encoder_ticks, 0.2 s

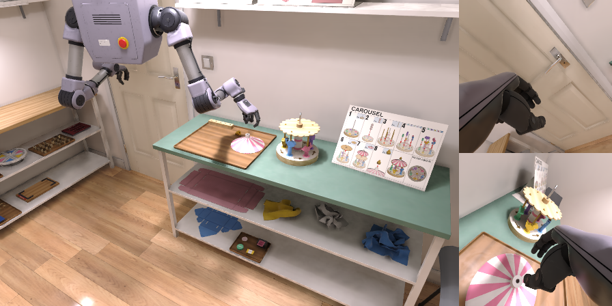R joints -16 22 99 -13 -97 116, 268 -501 145, 2 -1 -100, -37 -93 0, 43, tips 15 18 124, 23 76 126, 5 76 125, -11 40 66, -27 38 59. L joints -28 9 136 -1 -50 -1, 382 304 305, 36 12 -92, -93 13 -35, 25, tips 15 -27 124, 22 -67 125, 5 -67 125, -11 -40 66, -27 -37 59. Torso joints 730. Base. Camera -1220 -796 885, 82 23 -52, 25 -97 -4
1862,2298,3172,1902,943,3368,43,15,18,124,23,76,126,5,76,125,-11,40,66,-27,38,59,1734,2153,3592,2041,1476,2041,25,15,-27,124,22,-67,125,5,-67,125,-11,-40,66,-27,-37,59,730,0,0,2048

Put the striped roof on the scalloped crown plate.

1871,2249,3125,1849,1003,3318,44,15,18,124,23,76,126,5,76,125,-12,41,65,-27,38,59,1734,2152,3592,2044,1476,2040,25,15,-26,124,22,-67,125,5,-67,125,-11,-40,66,-27,-37,59,730,0,0,2048
